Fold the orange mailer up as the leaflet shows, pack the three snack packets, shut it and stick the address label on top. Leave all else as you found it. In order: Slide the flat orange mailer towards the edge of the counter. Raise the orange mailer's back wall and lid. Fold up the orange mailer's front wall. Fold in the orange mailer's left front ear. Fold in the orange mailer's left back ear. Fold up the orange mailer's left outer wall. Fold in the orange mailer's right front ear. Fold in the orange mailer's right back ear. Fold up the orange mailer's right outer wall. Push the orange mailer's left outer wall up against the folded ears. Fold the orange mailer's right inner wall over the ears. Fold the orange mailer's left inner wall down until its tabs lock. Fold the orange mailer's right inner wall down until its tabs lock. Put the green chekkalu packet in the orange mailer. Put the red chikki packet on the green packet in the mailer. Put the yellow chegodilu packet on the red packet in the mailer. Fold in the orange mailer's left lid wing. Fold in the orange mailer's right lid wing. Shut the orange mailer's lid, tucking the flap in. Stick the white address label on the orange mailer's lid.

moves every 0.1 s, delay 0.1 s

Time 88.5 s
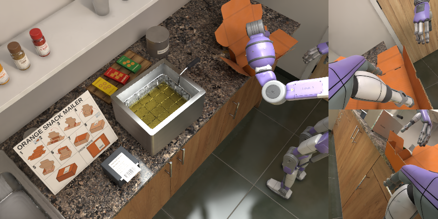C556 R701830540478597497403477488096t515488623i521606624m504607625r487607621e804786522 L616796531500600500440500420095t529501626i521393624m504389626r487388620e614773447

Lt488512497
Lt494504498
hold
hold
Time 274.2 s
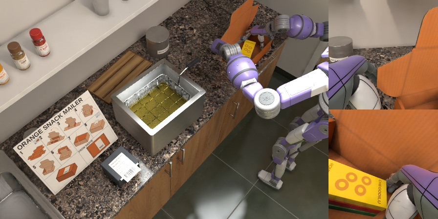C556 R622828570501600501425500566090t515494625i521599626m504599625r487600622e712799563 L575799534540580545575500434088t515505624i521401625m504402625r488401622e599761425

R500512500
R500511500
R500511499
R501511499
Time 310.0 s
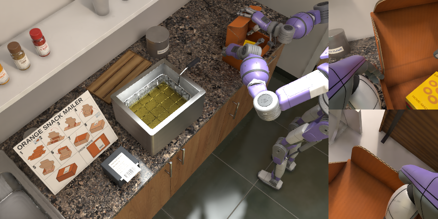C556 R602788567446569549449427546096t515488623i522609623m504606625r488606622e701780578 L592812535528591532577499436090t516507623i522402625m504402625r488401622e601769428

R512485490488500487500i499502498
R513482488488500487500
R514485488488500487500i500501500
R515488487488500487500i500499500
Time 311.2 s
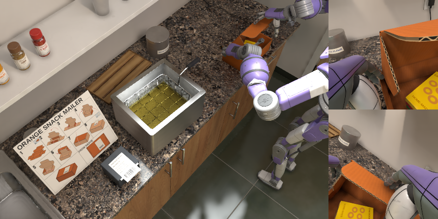C556 R624780548493600507426490566096t515488623i521607624m504608624r488606622e691766581 L592812535527591532577499436090t516507623i522402625m504402625r488401622e601769428

R501514500487500487500i500499500e499494503
R498513502487500486500m500503501e499491504
R497511503487500486500m500506501e498489503
R496509504489500488500t500510502i500492501m500498500r500495500e499489503
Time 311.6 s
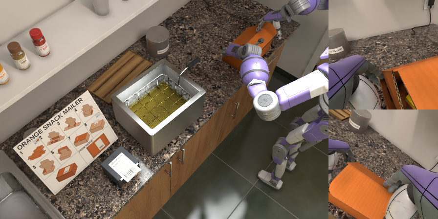C556 R627785545512599490426515566096t515488623i521605624m504597626r488606622e691762582 L592812535528591532577499436090t516506624i522401625m504402625r488401622e601769428

R495508505i500486501m500497499r500490500e500492503
R494505505t500509501i500492501m500498499r499489500e501493503
R495504505t500505500i500494500r499490500e501494503
R495503505t500504500m500502500r500496500e501493503
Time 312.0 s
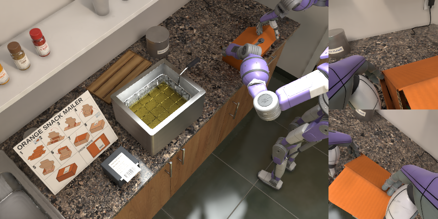C556 R627787546522596481429529564078t515497625i521594625m504589625r488597622e690758583 L592812535528591532577499436090t516507623i522402625m504402625r488401622e601769428

R495503505t500502500i500499500r500497500e501493503
R495503505t500503500i500499500e501493503
R494504505m499508501e501493502
R495503504m499505501e500495502
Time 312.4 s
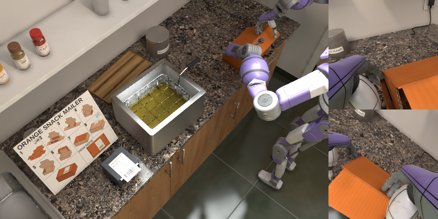C556 R625787547522596481428529564074t515501624i521592625m504588625r487591622e691755585 L592812535528591532577499436090t516507623i522402625m504402625r488401622e601769428

hold
hold
hold
Rm500499500
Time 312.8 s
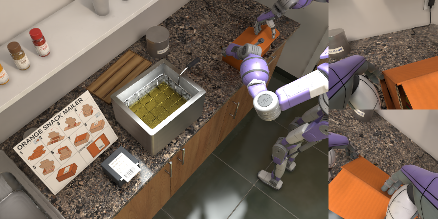C556 R624788548522596481428529564074t515503624i521591625m504593626r487591622e691754585 L592812535527591532577499436090t516507623i522402625m504402625r488401622e601769428

hold
hold
Rm501498500
hold
R500501501m501497500
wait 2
R500505502503501504500m500497499e505496504
R500510504507501508500m500497499e508493507
R500513505509500509500m499498500e509498506
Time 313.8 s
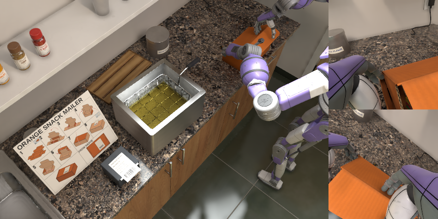C556 R624789548519597483428526565073t515503624i521591625m505591625r487591622e691753586 L592812535527591532577499436090t516507623i522402625m504402625r488401622e601769428

R500513504509500510500e508504504
R499512503509500510500
R499511503509500510500
R498510503508500510500
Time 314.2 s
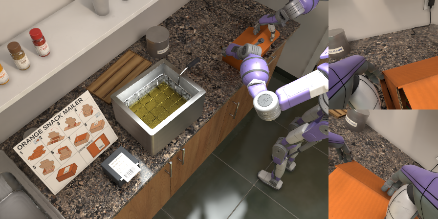C556 R624793550505600496426506567072t515503624i521591625m504590625r487591622e695753588 L592812535527591532577499436090t516507623i522402625m504402625r488401622e601769428

R497510503508500509500m500500501
R495511506507500507500m500501500
R492511508505500505500
R489512510t500502500
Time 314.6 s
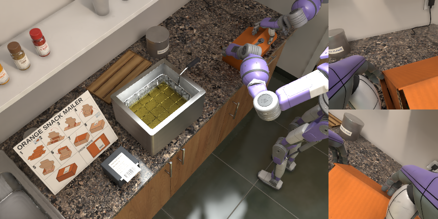C556 R622797552491599508426488566074t515501624i521591625m504590625r487591622e696756588 L592812535527591532577499436090t516507623i522402625m504402625r488401622e601769428

R488512511t499503500m500501500
R488511511498500499500t499505500
R490511510
R495511506501500502500t500507501
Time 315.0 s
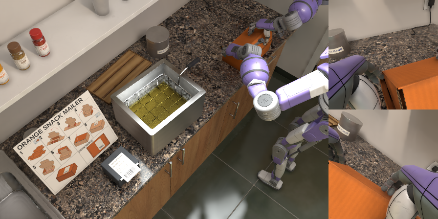C556 R618802556490599509426487566076t515499624i521591625m504591625r487591622e696758587 L592812535528591532577499436090t516507623i522402625m504402625r488401622e601769428

R501510500504500505500
R504509497505500505500t500506501e502504499
R505509496t499506501
R505508496
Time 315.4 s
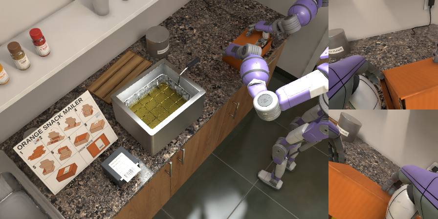C556 R618806556485598513427480565074t515502624i521592625m504592625r487591622e697760587 L592812535527591532577499436090t516507623i522402625m504402625r488401622e601769428

R505508496499500499500
R504506497t500505500i499495501r500496500
Rt501508500i499492501m500494500r500499500
Rt501506500
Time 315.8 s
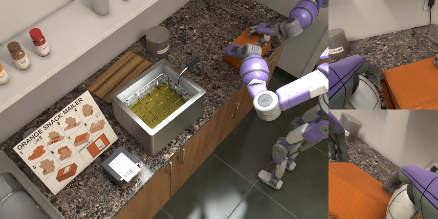C556 R619807555485598513427480565077t515503625i521595625m504596625r487591622e698761587 L592812535527591532577499436090t516507623i522402625m504402625r488401622e601769428

Rr500499500
R501503499t500504500i500494500m500495500r500499500
R503502495498500498500t500501500i500498500m500498500
R506501490497500496500t500499500i500501500m500501500r500501500
R507500488496500495500t500498500i500502500m500502500r500502500
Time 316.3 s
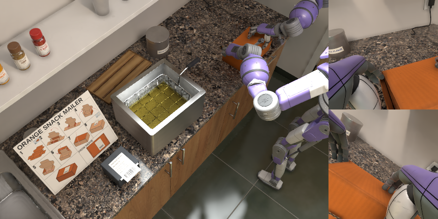C556 R620807554486598513427481566076t515505625i521595625m504596625r487591622e698762587 L592812535527591532577499436090t516507623i522402625m504402625r488401622e601769428

R508499489495500495500t500497500i500501500m500501500r500502500
R508497490494500494500t500496500i500501500m500501500r500502500
R508496491494500493500t500493500i500501501m500501501r500505500
R507494493493500492500r500505500
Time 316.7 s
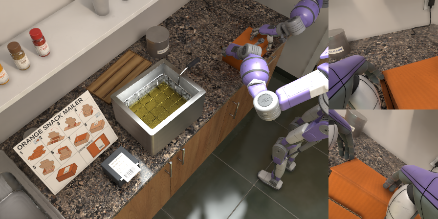C556 R623806549493600506426490567085t515500625i521600624m503602624r487596621e697761586 L592812535527591532577499436090t516507623i522402625m504402625r488401622e601769428

R507494494492500491500m501498501 L502509500
R504496496494500493500i500496502 L498500495
Rt500499500i500496502m501495501r500499500 L494489490
Ri500495501m500495501 L488482485t500499501
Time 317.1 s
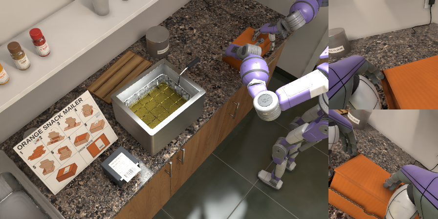C556 R626803547503600498426503567092t515496625i521601625m504604625r487600622e696760586 L591812533528591531577498436088t515505624i521401625m504402625r488401622e601768427

Rm500495501 L484481481t500501500
Rm500496500 L483485480t500501500e499480482
R501503500i500498500 L483487481
R501507499498500498500e501499501 L489493487
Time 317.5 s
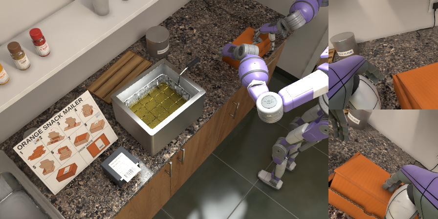C556 R626803547503600498426503567090t515495624i521598626m504601626r487599621e695760586 L585804525527591531577499436088t515505624i521402625m504402625r488401622e600761421

R502511498496500496500i500499500 L496497496
R502512498496500496500
R502513499496500496500i500501500
R502513499497500496500m500498500
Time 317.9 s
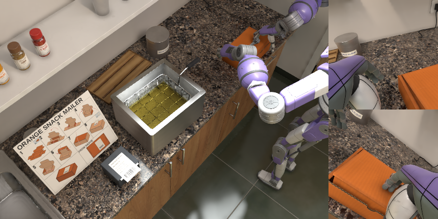C556 R627807546507600494426509567089t515495624i521597626m504601625r487599621e696760586 L583802523528591531577498436088t515505624i521402625m504402625r488401622e600758418

R501512499497500497500
R500508499
R500503500
R500494500
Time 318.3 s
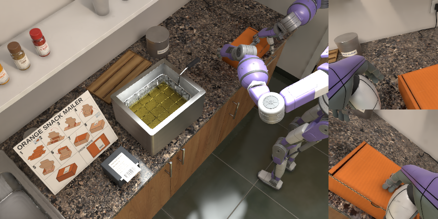C556 R627810546510599491426513566089t515495624i521598626m504600625r487599621e696762586 L583802523528591531577498436088t515505624i521402625m504402625r488401622e600758418

R500487500m500500501
R500482501m500501500
R500483500m500499500
R500490500
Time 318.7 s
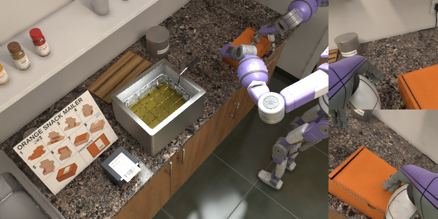C556 R627804546510599491426514566089t515495624i521598626m504600626r487599621e696760586 L583802523528591531577498436088t515505624i521402625m504402625r488401622e600758418

R499497500m500499500
hold
L500501500
hold
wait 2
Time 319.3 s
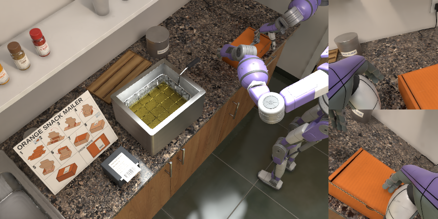C556 R627803546510599491426514566088t515495624i521598626m504598625r487599621e695759586 L583802523528591531577498436088t515505624i521402625m504402625r488401622e600758418

R501500499
hold
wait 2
R507495513499491500500 L502490495502499505500t500493500i500506500m500506500r500505500
R515490525498482500500 L504479489505499510500t500488500i500512500m500511500r500511500
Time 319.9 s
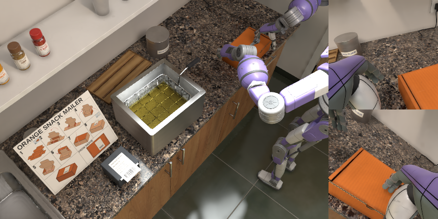C556 R627803546510599491426514566088t515495624i521598626m504598625r487599621e695759586 L583802523528591531577498436088t515505624i521402625m504402625r488401622e600758418

R520487529498478501500 L505475488506499513500t500488500i500512500m500512500r500512500
R520488525497478501500e543485518 L506479490506499513500t500488500i500512500m500512500r500512500
R520489522497478501500 L504480490506499513500t500488500i500512500m500512500r500512500
R520491519498478501500 L503480490506499512500t500489500i500512500m500512500r500512500
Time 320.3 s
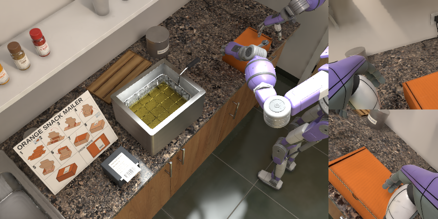C556 R635798556512599491410515541088t515495624i521598626m504598625r487599621e712754595 L584793519511591539577517438061t515491624i521416625m504415625r488414622e603753410

R522494516499478502500 L503477490507500512500t500492500i500505500m500505500r500505500
R523496514499479503500 L503476489507500512500t500498500i500503500m500504500r500505500
R521499510500479503500 L502474488506502512500t500498500
R520503507500478503500 L500472487506503511500t501493499i500505499m500503499
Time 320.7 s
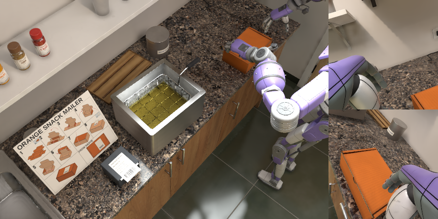C556 R644795564512599493401512510088t515495624i521598626m504598625r487599621e730751598 L585783515494588548572537442040t515481624i521426625m504425625r488425622e607747402

R516507505501479504500 L496473487505503511500t500499500i501501500m500501500
R514509503501480504500 L494475487504503511500t500494499i500504500m500502500
R508507501501487502500 L496485491t499502501i500498501m500500501
L499494496501501502500t500502500
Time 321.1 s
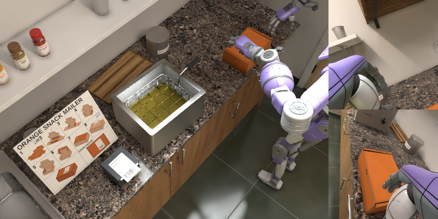C556 R651797566507600498402507479088t515495624i521598626m504598625r487599621e741750598 L583771510482582555562553442034t515477624i521429625m504428625r488427622e612736395

L499500500m500499500
hold
hold
hold
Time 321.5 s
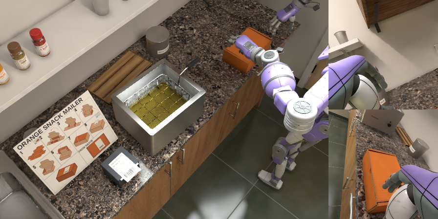C556 R652798566507600498403507475088t515495624i521598626m504598625r487599621e742750598 L583770509481581556560554442036t515479624i521427626m504427625r488427622e613734394

L500499500
L500499500
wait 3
B500502500
B499505500
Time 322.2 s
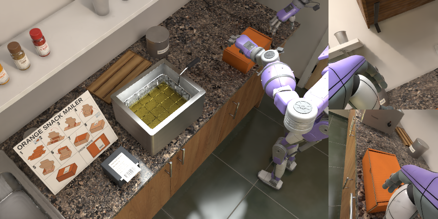C556 R652798566507600498403507475088t515495624i521598626m504598625r487599621e742750597 L583769509481581555560554442037t515479624i521427626m504427625r488427622e613734393

B499507500
B499509501
B499511501
B499513501
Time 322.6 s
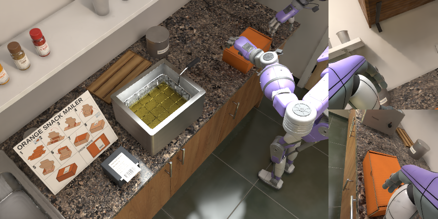C556 R650798563507600498403507475088t515495624i521598626m504598625r487599621e740750595 L581770506480581555561554442037t515479624i521427626m504427625r488427622e612734391

B498515501
B498517501
B498519501
B498521501
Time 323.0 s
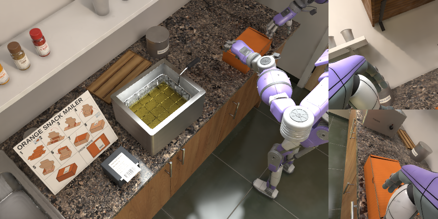C556 R646798558507600498403507475088t515495624i521598626m504598625r487599621e736750590 L577769500480581555561554442037t515479624i521427626m504427625r488427622e608734386

B497523501
B497525501
B497527501
B497528502
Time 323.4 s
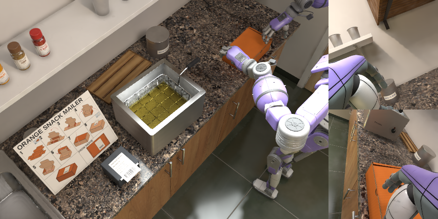C556 R639798549507600498404507474088t515495624i521598626m504598625r487599621e730750582 L571769491480581555561554442037t515479624i521427626m504427625r488427622e603734377

B496529502
B496531502
B496533502
B496534502
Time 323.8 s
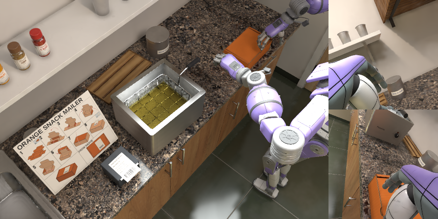C556 R631798536507600498404507474088t515495624i521598626m504598625r487599621e720750569 L563769478480581555561554443037t515479624i521427626m504427625r488427622e595734363

B496535502
B496536502
B496538502
B496538502
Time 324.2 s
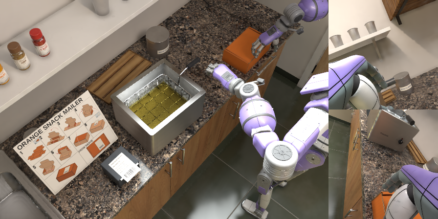C556 R622798525507600498404507473088t515495624i521598626m504598625r487599621e713750560 L555770466479581555562554443037t515479624i521427626m504427625r488427622e588734353

B495539502
B495540502
B495540502
B496541502
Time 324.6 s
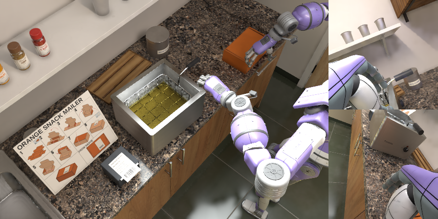C556 R613798510507600499404507473088t515495624i521598626m504598625r487599621e703750546 L545770451479581555562554443037t515479624i521427626m504427625r488427622e580734339

B495541502
B495540502
B495541502
B496541502
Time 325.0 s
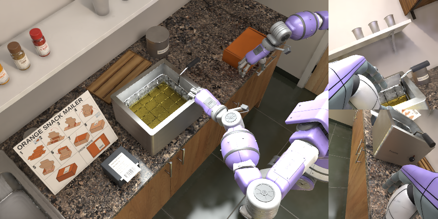C556 R602798495507600499404507472088t515495624i521598626m504598625r487599621e693750531 L535770435479581555562554444037t515479624i521427626m504427625r488427622e570734323

B496540503
B495540503
B495539502
B495539502
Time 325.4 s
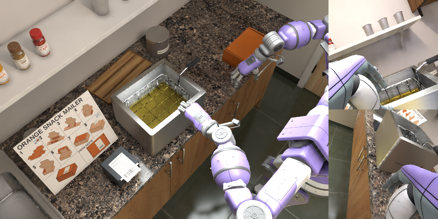C556 R592798480507600499404507471088t515495624i521598626m504598625r487599621e682750517 L525770420479581555563554444037t515479624i521427626m504427625r488427622e562734308

B496539502
B496537502
B496536502
B496536502
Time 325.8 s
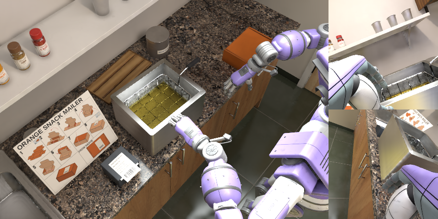C556 R582798465507600499405507471088t515495624i521598626m504598625r487599621e672750503 L516770405478581555563554445037t515479624i521427626m504427625r488427622e553734293

B496535502
B496533502
B496532502
B496530501
